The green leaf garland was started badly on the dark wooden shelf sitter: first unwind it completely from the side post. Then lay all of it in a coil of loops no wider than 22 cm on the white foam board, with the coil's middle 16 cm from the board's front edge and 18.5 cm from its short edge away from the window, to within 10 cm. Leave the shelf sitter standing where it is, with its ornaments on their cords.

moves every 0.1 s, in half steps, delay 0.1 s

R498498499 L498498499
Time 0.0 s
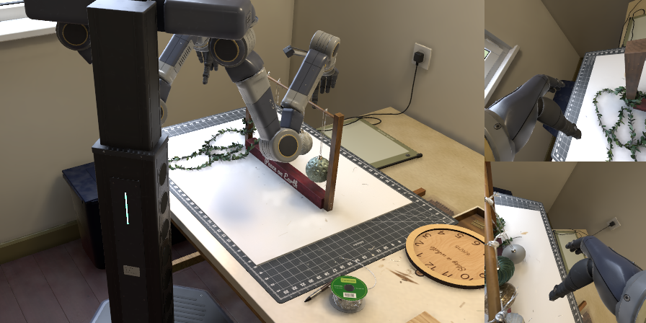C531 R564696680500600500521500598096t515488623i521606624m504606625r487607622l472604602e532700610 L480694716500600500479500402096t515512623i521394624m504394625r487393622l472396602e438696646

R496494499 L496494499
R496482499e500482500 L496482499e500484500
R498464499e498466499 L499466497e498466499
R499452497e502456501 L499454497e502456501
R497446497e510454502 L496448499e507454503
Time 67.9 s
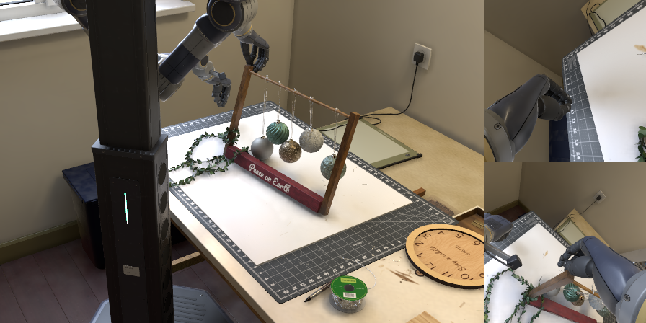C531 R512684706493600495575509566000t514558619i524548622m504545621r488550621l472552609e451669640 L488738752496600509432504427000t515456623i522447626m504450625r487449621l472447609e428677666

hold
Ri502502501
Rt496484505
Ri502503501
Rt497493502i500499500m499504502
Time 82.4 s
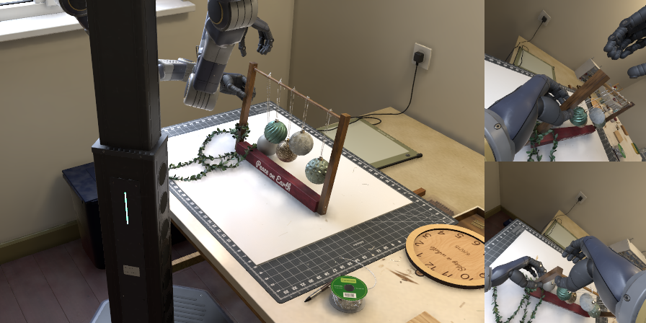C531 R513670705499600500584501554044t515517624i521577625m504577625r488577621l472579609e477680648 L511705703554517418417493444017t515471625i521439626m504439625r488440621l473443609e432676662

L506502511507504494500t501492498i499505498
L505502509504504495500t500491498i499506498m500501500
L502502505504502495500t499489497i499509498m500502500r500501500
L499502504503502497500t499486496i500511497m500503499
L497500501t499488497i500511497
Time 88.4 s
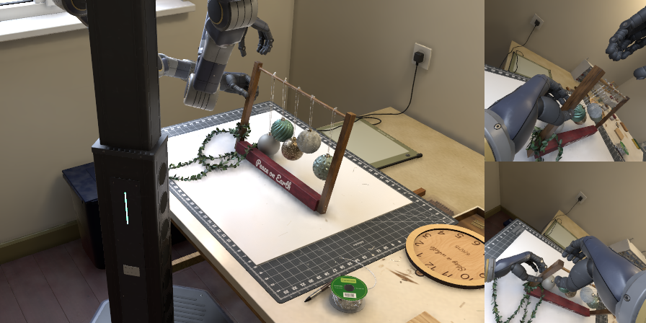C531 R513670705499600500584501554044t515517624i521577625m504577625r488577621l472579609e477680647 L513706706552518416415500448018t516472625i521438626m504440625r488441621l473443609e434672670

hold
hold
hold
hold
hold
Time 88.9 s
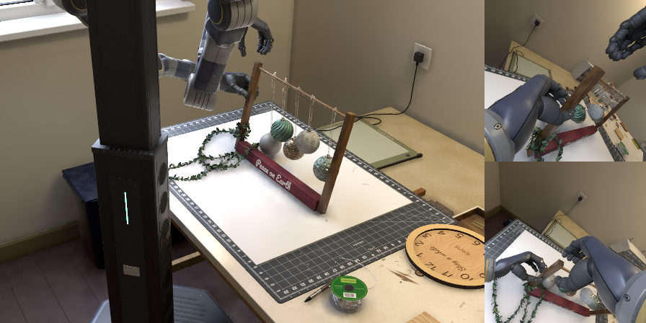C531 R513670705499600500584501554044t515517624i521577625m504577625r488577621l472579609e477680647 L513706706552518416415500448018t516472625i521438626m504440625r488441621l473443609e434672670

hold
hold
hold
hold
hold
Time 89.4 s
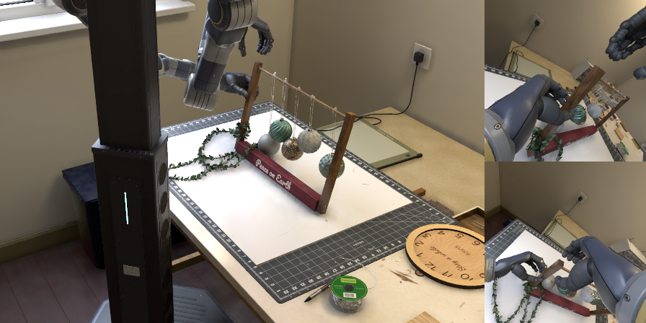C531 R513670705499600500584501554044t515517624i521577625m504577625r488577621l472579609e477680647 L513706706552518416415500448018t516472625i521438626m504440625r488441621l473443609e434672670

hold
hold
hold
hold
hold
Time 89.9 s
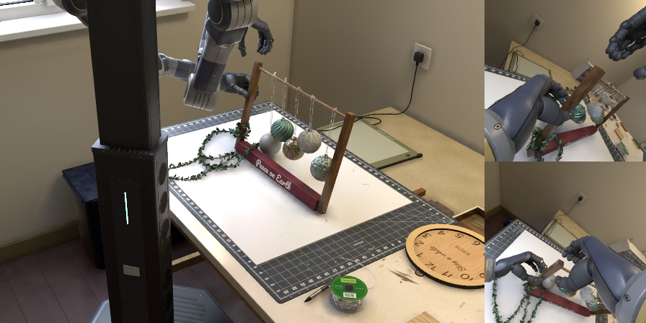C531 R513670705499600500584501554044t515517624i521577625m504577625r488577621l472579609e477680647 L513706706552518416415500448018t516472625i521438626m504440625r488441621l473443609e434672670

hold
hold
hold
hold
hold
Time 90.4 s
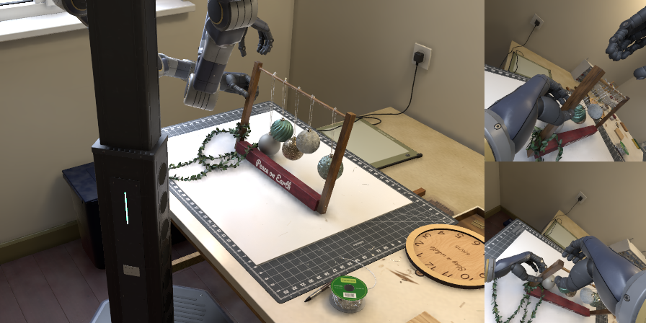C531 R513670705499600500584501554044t515517624i521577625m504577625r488577621l472579609e477680647 L513706706552518416415500448018t516472625i521438626m504440625r488441621l473443609e434672670

hold
hold
hold
hold
hold
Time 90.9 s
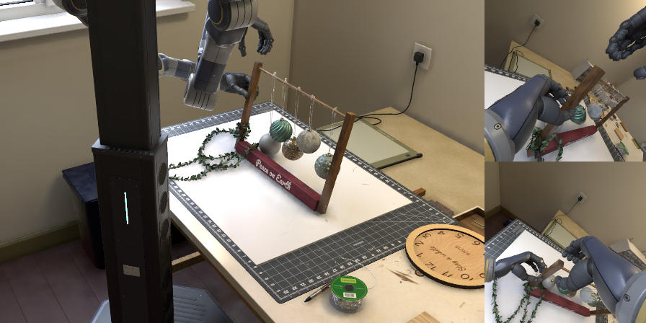C531 R513670705499600500584501554044t515517624i521577625m504577625r488577621l472579609e477680647 L513706706552518416415500448018t516472625i521438626m504440625r488441621l473443609e434672670

hold
hold
hold
hold
hold
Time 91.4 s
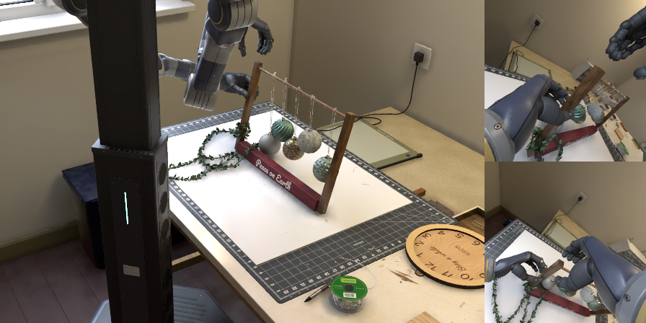C531 R513670705499600500584501554044t515517624i521577625m504577625r488577621l472579609e477680647 L513706706552518416415500448018t516472625i521438626m504440625r488441621l473443609e434672670

hold
hold
hold
hold
hold
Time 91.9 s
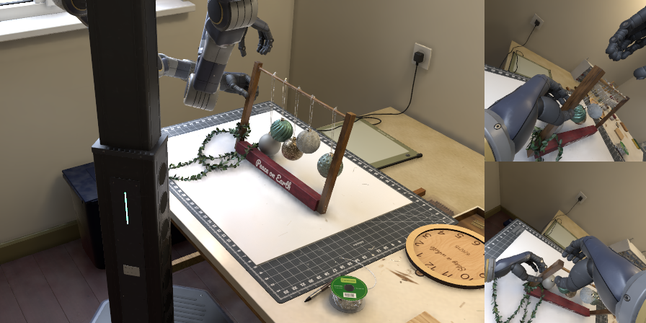C531 R513670705499600500584501554044t515517624i521577625m504577625r488577621l472579609e477680647 L513706706552518416415500448018t516472625i521438626m504440625r488441621l473443609e434672670

hold
hold
hold
hold
hold
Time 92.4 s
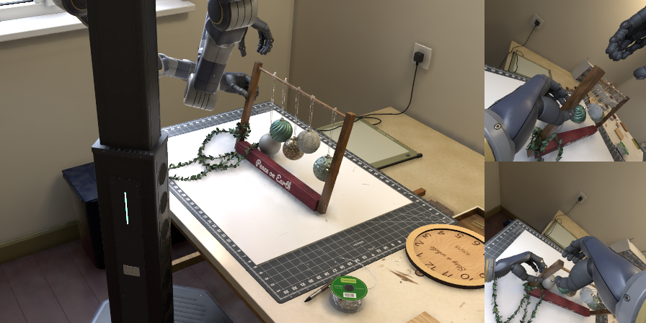C531 R513670705499600500584501554044t515517624i521577625m504577625r488577621l472579609e477680647 L513706706552518416415500448018t516472625i521438626m504440625r488441621l473443609e434672670

hold
hold
hold
hold
hold
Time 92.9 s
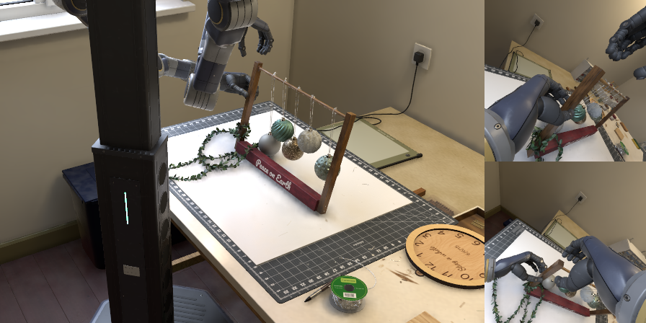C531 R513670705499600500584501554044t515517624i521577625m504577625r488577621l472579609e477680647 L513706706552518416415500448018t516472625i521438626m504440625r488441621l473443609e434672670

hold
hold
hold
hold
hold
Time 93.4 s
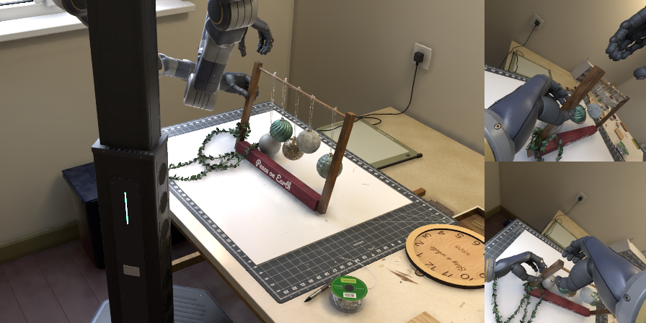C531 R513670705499600500584501554044t515517624i521577625m504577625r488577621l472579609e477680647 L513706706552518416415500448018t516472625i521438626m504440625r488441621l473443609e434672670

hold
hold
hold
hold
hold
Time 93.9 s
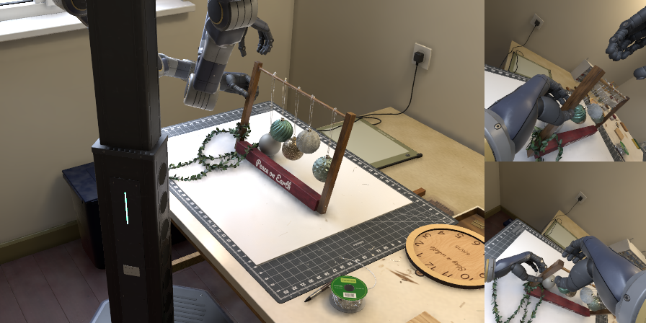C531 R513670705499600500584501554044t515517624i521577625m504577625r488577621l472579609e477680647 L513706706552518416415500448018t516472625i521438626m504440625r488441621l473443609e434672670

hold
hold
hold
hold
hold
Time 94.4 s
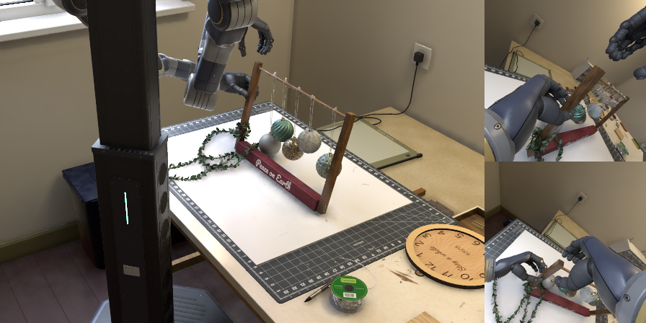C531 R513670705499600500584501554044t515517624i521577625m504577625r488577621l472579609e477680647 L513706706552518416415500448018t516472625i521438626m504440625r488441621l473443609e434672670

hold
hold
hold
hold
hold
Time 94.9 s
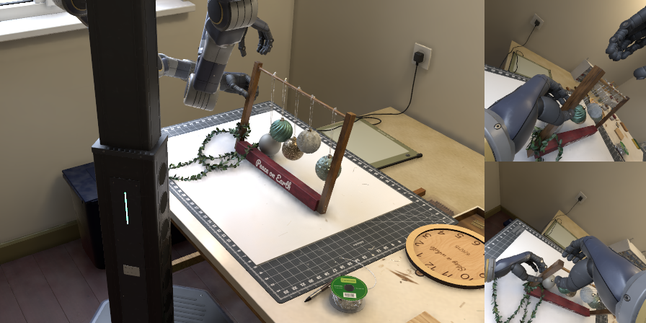C531 R513670705499600500584501554044t515517624i521577625m504577625r488577621l472579609e477680647 L513706706552518416415500448018t516472625i521438626m504440625r488441621l473443609e434672670

hold
hold
hold
hold
hold
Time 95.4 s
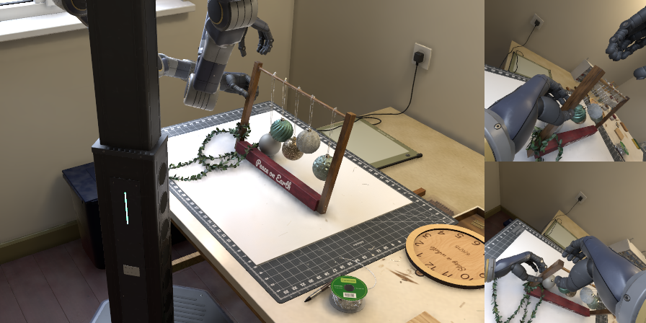C531 R513670705499600500584501554044t515517624i521577625m504577625r488577621l472579609e477680647 L513706706552518416415500448018t516472625i521438626m504440625r488441621l473443609e434672670

hold
R513504505494498510500
R526510510486496520500t500502500i500498500m500498500r500498500l500498500e477472553
R531516514485494522500t501508499i500497500m500499500e471464557
R525520512487494521500t500502500i500498500m500498500e479468548
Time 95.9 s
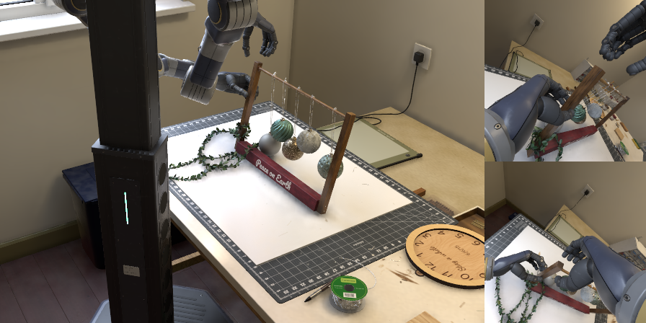C531 R517672707489599493582513555043t515518625i521576625m504576625r488576621l472578609e475677653 L513706706552518416415500448018t516472625i521438626m504440625r488441621l473443609e434672670

R514526503490498513500t500508499i500496500m500498500e481482521
R500532496496500505500t500497500i500500501m500499500e480496492
R492534493e477504476
R492532493e479504472
R491532494500500500500e490508470
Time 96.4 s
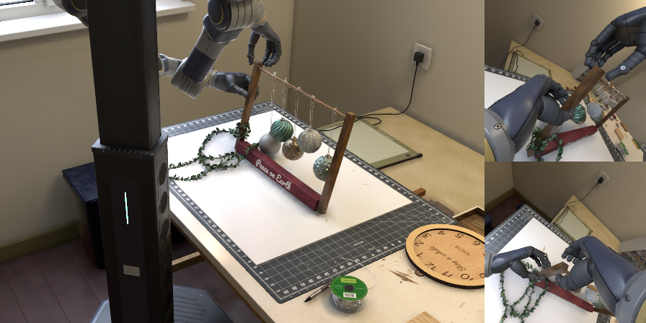C531 R519679708481597487580523556038t515521624i521574626m504574625r488575621l472577609e469674656 L513706706552518416415500448018t516472625i521438626m504440625r488441621l473443609e434672670

R491530494i500500499e500514472
R495518496
R499504497
hold
Rt500503500i500497500m500497500r500496500l500496500
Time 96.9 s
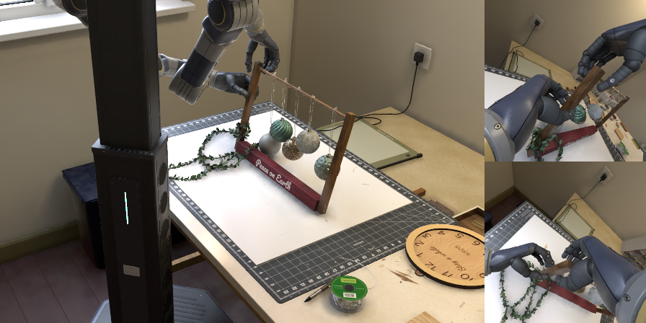C531 R518685707481597487580524556040t515519624i521574625m504574625r488575621l472577609e468676651 L513706706552518416415500448018t516472625i521438626m504440625r488441621l473443609e434672670

Rt500511500i500489500m500489500r500488500l500488500
Rm500489500r500488500l500488500
Rt500510500i500489500m500490500r500493500l500495500
Rt500503500i500498500m500499500r500496500l500496500
Rt501515496i500493498m500497499r500496500l500496500
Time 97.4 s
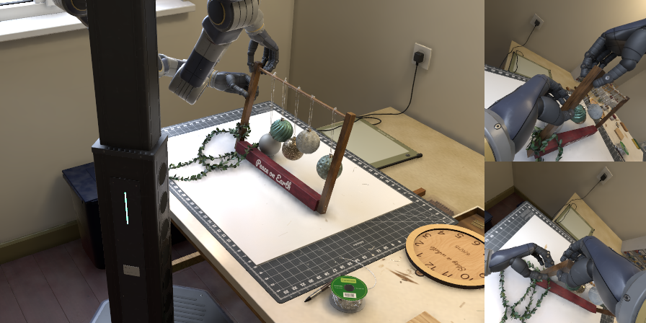C531 R517685707481597487580524556019t515530624i521563625m504563625r488563622l472565609e468676651 L513706706552518416415500448018t516472625i521438626m504440625r488441621l473443609e434672670

Rt503529488i499486495m501493497
Rt504535482i499481492m501490495
Rt504533484
Rt504533484i499478491m500488495r500498500l500498500
Rt504532484
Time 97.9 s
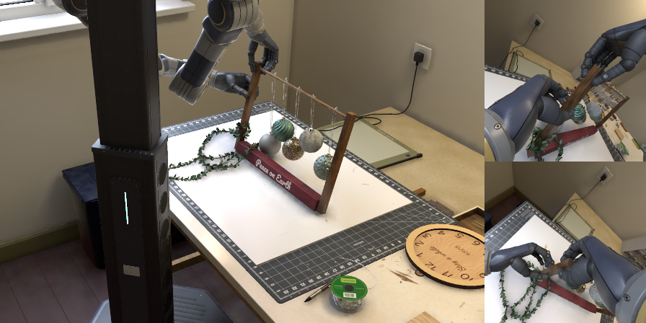C531 R517685707481597487580523556013t516535623i520563625m504563625r488559622l472562609e468676651 L513706706552518416415500447018t516471625i521438626m504440625r488441621l473443609e434672670

Rt504530486i500479492m500488496
Rt504528487i502481493m501489496r500499500
Rt504525489i502482494m501490496
Rt502522491i500485495m501491497
R496498499501500498500t501520492i499486495m500492497
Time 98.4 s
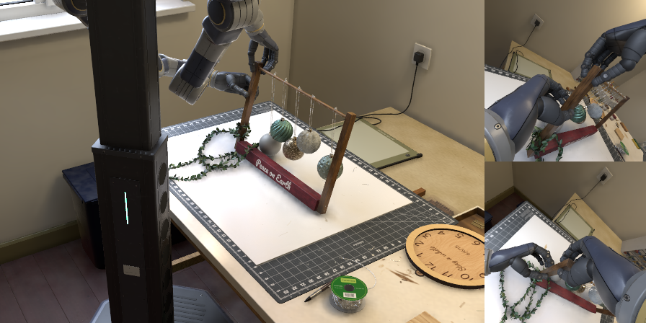C531 R518685707481597487580523556013t516534623i521562625m504563625r488557622l472560609e468676651 L513706706552518416415500447018t516471625i521438626m504440625r488441621l473443609e434672670

Rt501518493i499487495
R495498496503502497500t501516494i500488496m500493497
R493496495504502495500 L498498499
R491494494505502493500t502518494i500487496 L498496499
R491494496506502491500t502521492i499486495m500492497
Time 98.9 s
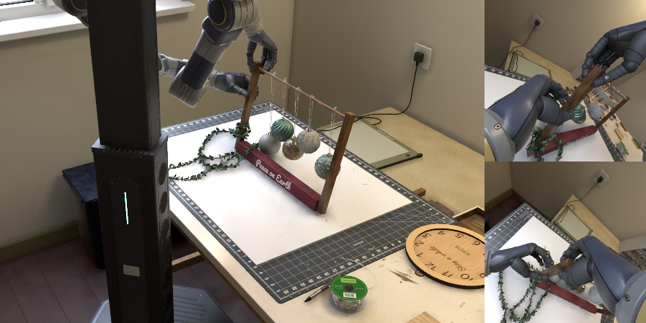C531 R517685706484598489581520555014t516533623i521562625m504563625r488557622l472560609e468677648 L513706706552517416415500448018t516472625i521439626m504440625r488441621l473443609e434672670

R491496494506502490500t502522492
R490496494506502490500t502523492i499484495m500490497r500499500l501498500 L498498499
R490496494506502490500t502522492
R490496494506502491500 L500498500
R490498494507504492500t502520493i499486495r500498500l500499500 L500500500
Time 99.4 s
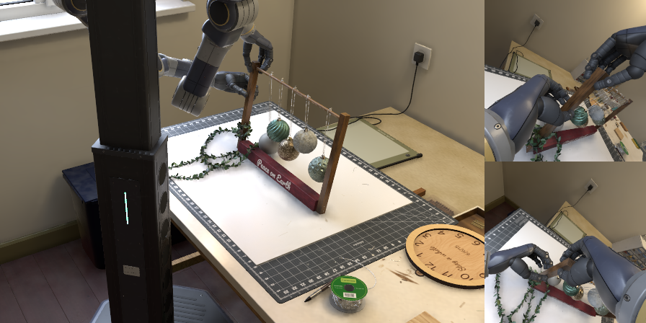C531 R515684705493600494583509554014t516534623i521563626m503563626r488557622l473558609e470680640 L513705706551518416415500448018t515473625i521440626m504440625r488441621l473443609e434672670

R491500494506504491500t503515495i499494498m501490496l500499500
R493500495505502493500t503511497i499496499m501491497 L500500500
R495500496504502495500t503508498i499498499m501492497r500498499 Li500501500
R495500496t504506499i499499500 L499500502
R497500497501502498500t504504499i499500500m501493497
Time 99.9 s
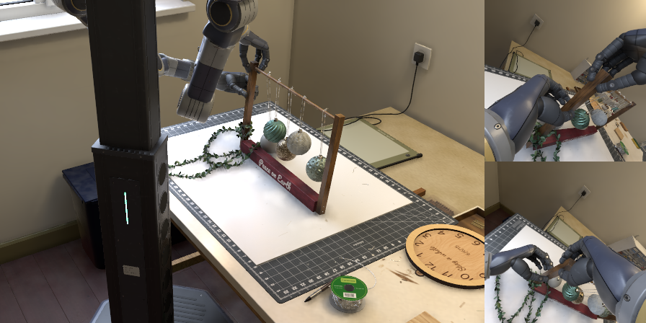C531 R513684705499600500585500553012t513534624i522559625m503564627r488556622l472558609e474683634 L513706706551518416415500448019t516474625i521441626m504440625r488441621l473443609e434672671

Rt503504499r500499500
R500500496t502503499i499501500m501494498r500501500
hold
Rt502504499m500492497r500499500
Rt502507498i499500500m500491496r500499500
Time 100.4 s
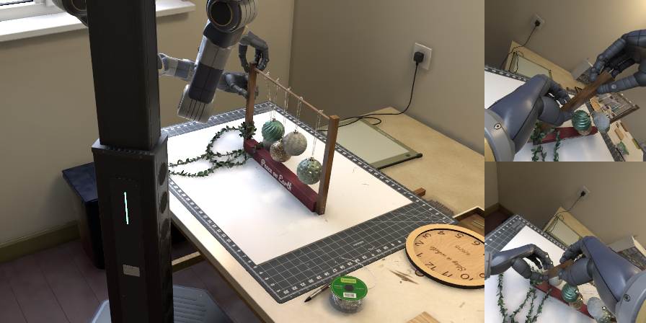C531 R513684705500600501585500553013t516533624i521559625m504563626r487556621l473557609e474683633 L513706706552518416415500448018t515473625i521441626m504440625r488441621l473443609e434672671

Rt501508498i500499500 Lt500496499
Rr500499500
Rt501509498 L499498497i500502499
hold
Rt501508498m501493497
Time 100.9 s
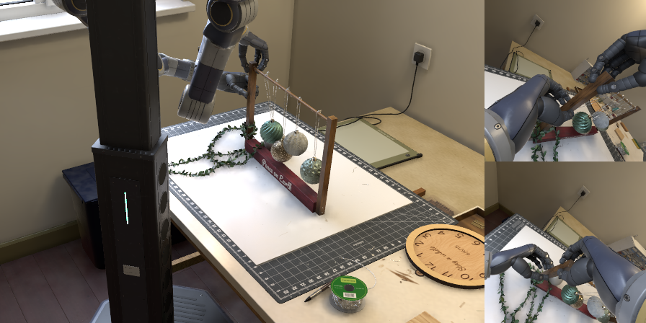C531 R513684705500600500585500553012t516533624i521558625m503563626r487554622l473557609e474683633 L513706706552518416415500448018t515472625i521440626m504439625r488441621l473443609e434672671

Rt501506498i500501500
Rt500504499i500502501m501494498 Lt501496499i500503499
hold
Lt501495499i500504499
Rt500504499 Lt501494499
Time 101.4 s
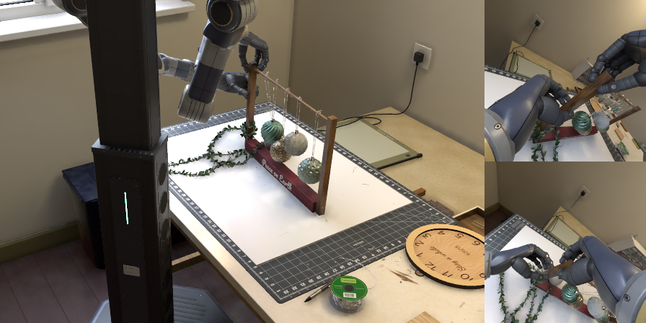C531 R513684705500600500585500553013t516533624i521559625m504563626r487554622l473557609e474683633 L513706706552518416415500448017t515472625i521440626m504439625r488441621l473443609e434672671

Rt500503499m500495498 Li500505499m500501500
Rt500502500m500496499
Li500504499
Rt500502500 Lt501495499i499503499
Lm500500499
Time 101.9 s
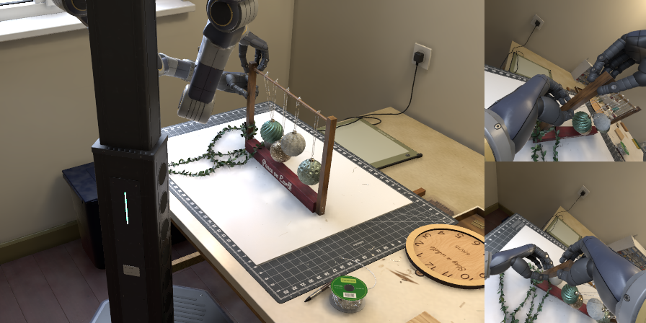C531 R513684705500600500585500552015t516531625i522560626m504562626r487554622l473557609e474683633 L513706706552518416415500448017t515472625i521441626m504440626r488441621l473443609e434672671

Rt499502499m500497499 Lt501496499i500502499
hold
hold
Rr500501500 Lt501495499i500504499
Lt501492498i499506498m500502499
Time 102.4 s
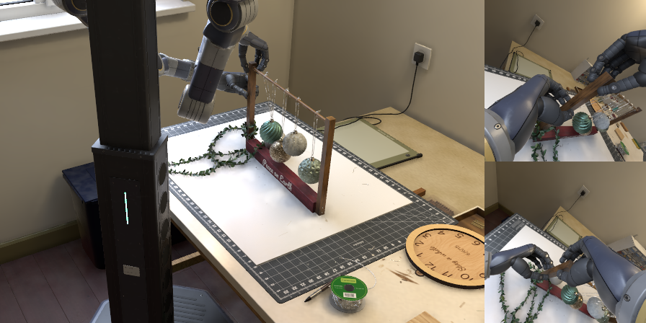C531 R513684705500600500585500552015t516531625i521561626m504562626r487554622l473557609e474683633 L513706706552518416415500448017t515471625i521440626m504439625r488441621l473443609e434672671

Lt502491498i499507498
hold
Lt502491498m500502500
hold
hold
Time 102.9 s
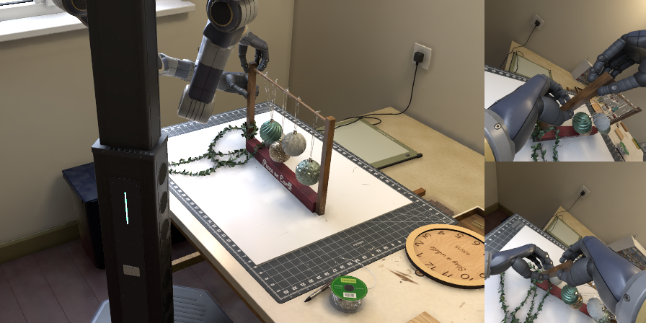C531 R513684705500600500585500552015t516531625i521561626m504562626r487555622l473557609e474683633 L513706706552518416415500448016t515471625i521441626m504439625r488441621l473443609e434672671

Lt502492498i500505498
Lt502493499i500504499
Lt502494499m500501500
hold
Lt501495499i500503499
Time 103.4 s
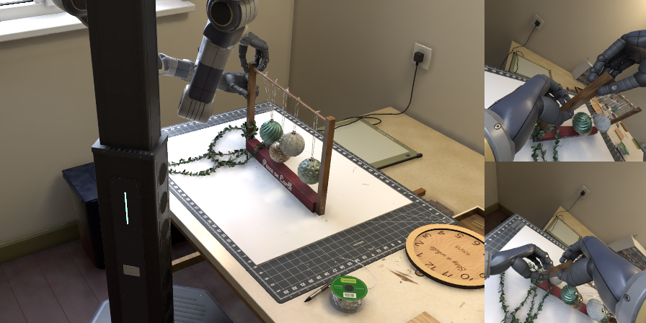C531 R513684705500600500585500552015t516531625i521561626m504562626r487555622l473557609e474683633 L513706706552518416415500448016t515471625i521440626m504440625r488441621l473443609e434672671

Lt501496499m500501499
Lm500500499
Li500502499
Lt501496499
Lt501494499i500505499m500501500
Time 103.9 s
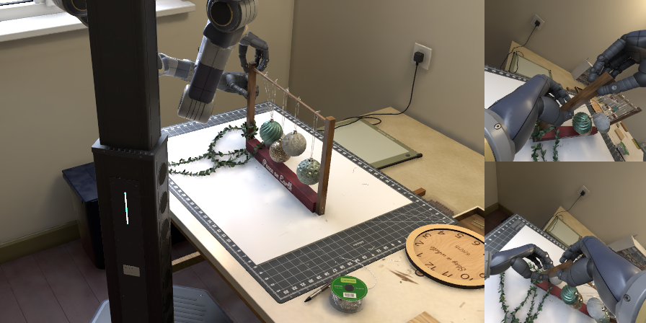C531 R513684705500600500585500552015t516531625i521561626m504562626r487555622l473557609e474683633 L513706706552518416415500448017t515471625i521440626m504439625r488441621l473443609e434672671

Lt501491498i499507498m500503499
Rm500498499
Rt500501500m500499500 Lt501497499i500502499m500501500
Rt500499500i500501500m500501500l500501500 Lt500501500i501499500m500499500
Rt500498500i500502500m500502500r500502500l500502500 Lt500502500i501497500m500497500r500498500l500498500
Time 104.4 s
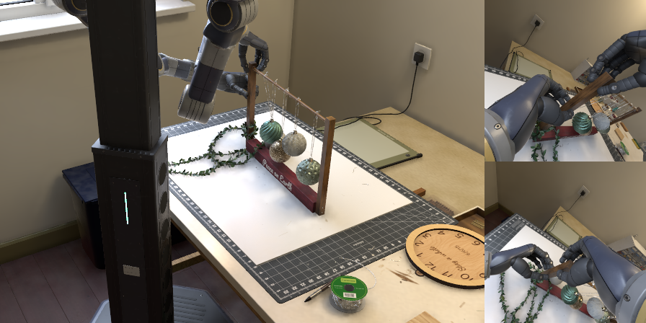C531 R513684705500600500585500552016t516530625i521561626m504562626r487555622l473557609e474683633 L513706706552518416415500448017t515472625i521440626m504439625r488441621l473443609e434672671

Rt500497500i500504500m500503500r500504500l500504500 Lt500503500i500496500m500496500r500496500l500496500
Rt500496500i500505500m500504500r500505500l500505500 L499500497t500504500i500495500m500495500r500495500l500495500
Rt500493500i500509500m500508500r500514500l499512500 Lt500509500i500488500m500490500r500487500l500488501
Rt500495500l500512500 Lt500507500i500489500m500490501r500489500l498485500
Ri500504500m500504500 Lr500491500l500487500
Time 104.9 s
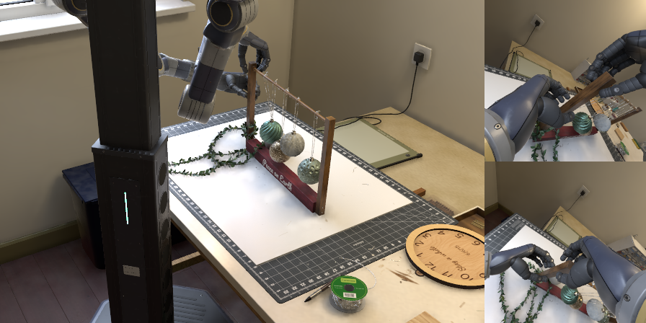C531 R513684705500600500585500552029t515524625i522568626m504569626r487565622l472567609e474683633 L513706706552518416415500448033t515478625i522431626m504431625r488432621l472434610e434672671

Rm500501499 Lr500496500l500492499
Lm500499500
hold
Lt500499500
hold
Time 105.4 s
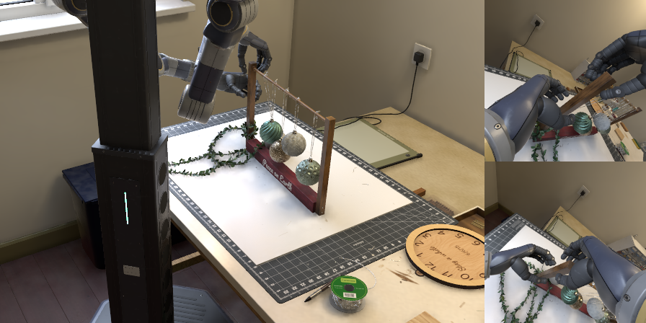C531 R513684705500600500585500552033t515522625i522571626m504571625r487571622l472573609e474683633 L513706706552518416415500448041t515482625i522426626m504426626r488425621l472423609e434672671

hold
hold
L498498499
R499500497500502500500 L484494518504500501500
R500500496500506500500 L469490540507500503500t500496500i499504500m500503500r500502500l500504500
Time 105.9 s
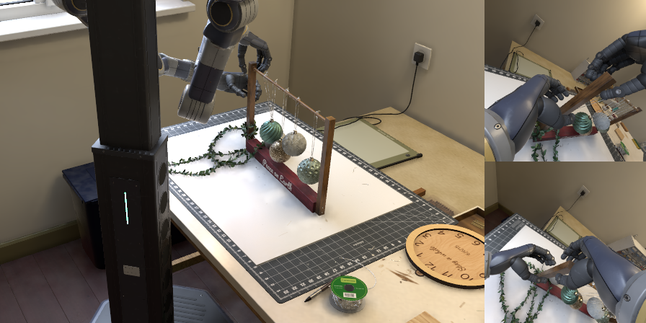C531 R513684705500600500585500552033t515522625i522571626m504571625r487571622l472573609e474683633 L513706706552518416415500448040t515481625i522426626m504426626r488425621l472423609e434672671

R500500496500508500500 L466492549512500507500t501492499i499504499m500502499r500504500
R500500496500508500500 L468498548519500512500t500498500i500503500m500502500r500501500
R500498496500506500500 L479506537526500517500t501492498i500505499m500503499r500502500
L491514522531500519500t500502500i500501500m500502500
L497516512531500519500
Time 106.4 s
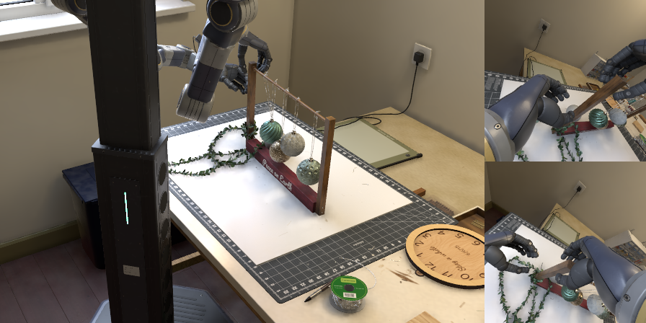C531 R514684704500600500588500547033t515522625i522571626m504571625r487571622l472573609e473683633 L505707719549538421415500447029t515474624i521431625m504429625r488428621l472427609e432670677

L500518511531498519500
L500520511531498521500i500499500
L500520511531500521500
L500520511531500519500
L501520509531500519500
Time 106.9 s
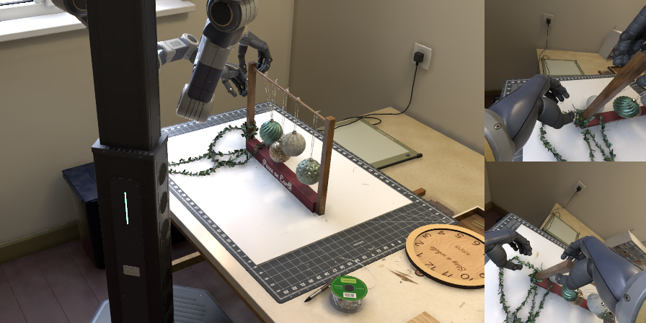C531 R514684704500600500588500547033t515522625i522571626m504571625r487571622l472573609e473683634 L505714724539568437415499447032t515477624i521430625m504430625r488429621l472427609e432672674

L501520509531500519500
L501520509531498519500
L501522509529498518500
L501522509529500518500
L501522509531500521500
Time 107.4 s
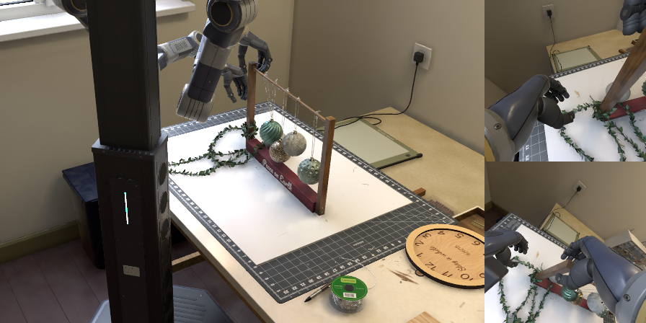C531 R514684704500600500588500547033t515522625i522571626m504571625r487571622l472573609e473683634 L505721728525589461416500446032t515477624i521430625m504430625r488429621l472427609e431674669

L501522509531498521500
L501522509531500519500
L501522509531500519500
L501522509529500518500
L502522507528500517500
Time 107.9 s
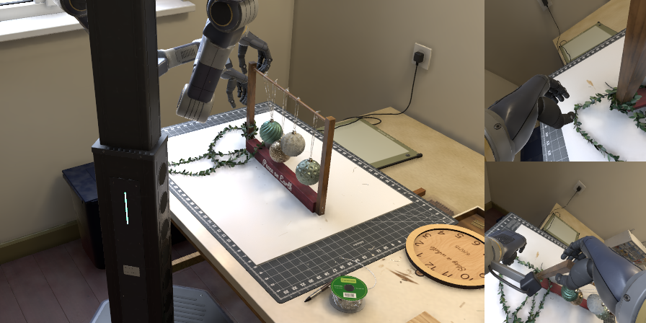C531 R514684704500600500588500547033t515522625i522571626m504571625r487571622l472573609e473683634 L505728732507599489416500446032t515477624i521430625m504430625r488429621l472427609e430676665

L500514504519498512500
hold
hold
hold
hold
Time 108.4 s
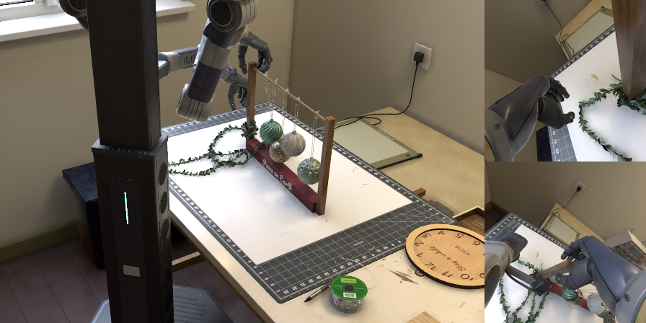C531 R514684704500600500588500547033t515522625i522571626m504571625r487571622l472573609e473683634 L505730733500600500416500445032t515477624i521430625m504430625r488429621l472427609e430677664

R496500499
hold
R498500499
hold
hold
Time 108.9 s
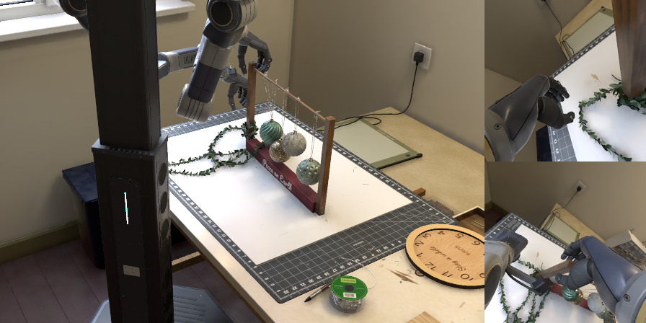C531 R513685704500600500588500547033t515522625i522571626m504571625r487571622l472573609e473683633 L505730733500600500416500445032t515477624i521430625m504430625r488429621l472427609e430677664

hold
hold
hold
hold
hold
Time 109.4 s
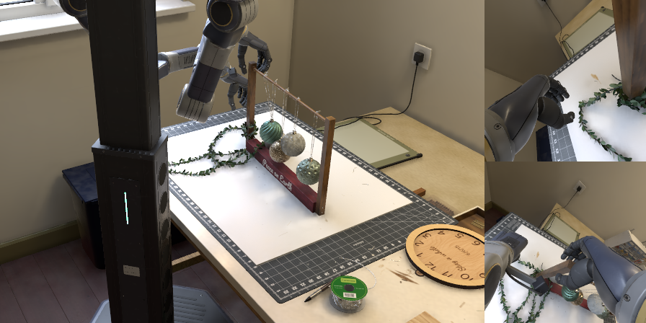C531 R513685704500600500588500547033t515522625i522571626m504571625r487571622l472573609e473683634 L505731733500600500416500445032t515477624i521430625m504430625r488429621l472427609e430677664

hold
hold
hold
hold
hold
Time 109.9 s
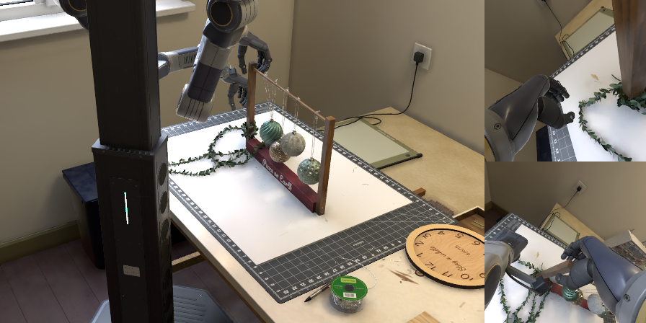C531 R513685704500600500588500547033t515522625i522571626m504571625r487571622l472573609e473683634 L505731733500600500416500445032t515477624i521430625m504430625r488429621l472427609e430677664

hold
hold
hold
hold
hold
